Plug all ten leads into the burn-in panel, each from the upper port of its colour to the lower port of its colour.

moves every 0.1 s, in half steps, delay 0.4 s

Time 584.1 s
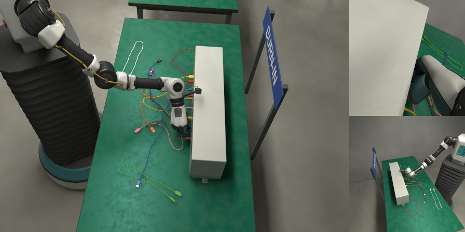C555 R522822457531595497492500400002t518533607i519556608m507544574r490540566l479539560e430758484

Rt504527481i506478481m500500497
Rt504528480i506476480m500500497r500500497l501500498
Rm500500497r500500497l501500498
Rm500500497l501500498
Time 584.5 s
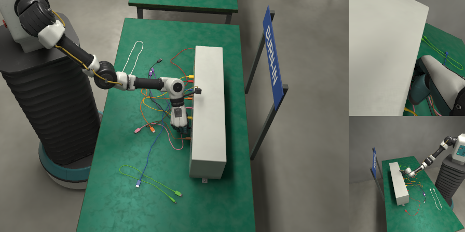C555 R522822457531595497492500400000t518533606i519554607m507544573r490540566l479540559e430758484

Rm500500497r500500497l500500498
hold
Rm500500497r499500497l500500498
R499496498
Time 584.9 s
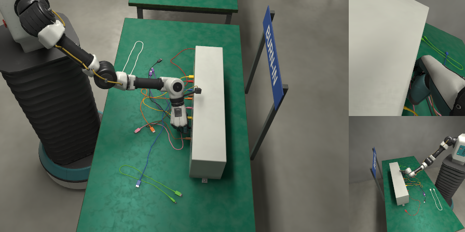C555 R522822457531595497492500400000t518535607i519554608m507544569r491540561l479540556e429759484

R500496500m500500497r500501498l500501498
R503494501500502500500
R505494502500504500500
R507492502m500501499r499501499l500501499
R508490499502496499500
R510490498
